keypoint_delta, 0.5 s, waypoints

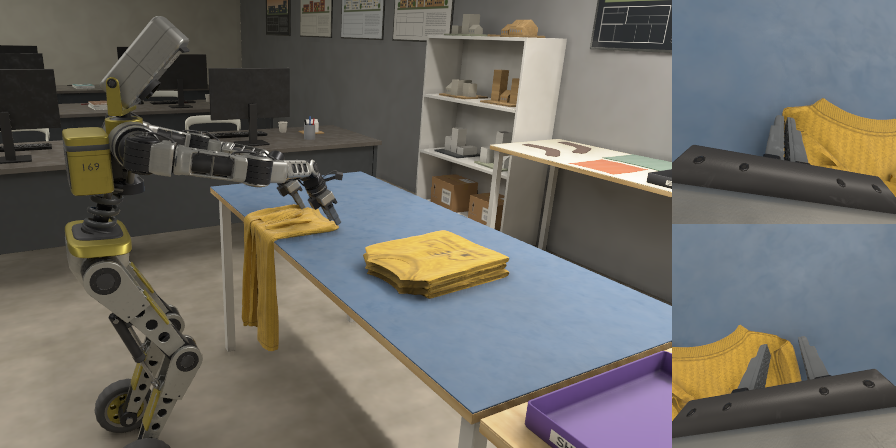R 8 601 1814, 44 87 23, 47 0 -88, 40. L -117 627 2050, 45 86 23, 46 0 -89, 3. Base. Camera 646, 1 32 95, 100 -3 0

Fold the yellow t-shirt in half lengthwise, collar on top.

R491527500500499500500499500 L500503500498500504502500496 B500500500
